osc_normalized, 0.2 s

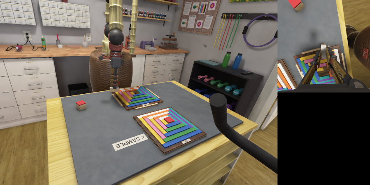R 434 -60 958, 0 -2 -100, -100 5 0, 18. Base. Camera 1253 -233 1322, -83 34 -44, 34 94 9

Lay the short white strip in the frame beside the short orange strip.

[-0.003, 0.347, 0.001, -0.003, 0.010, 0.151, 0.81, 0.000, 0.000, 0.000]
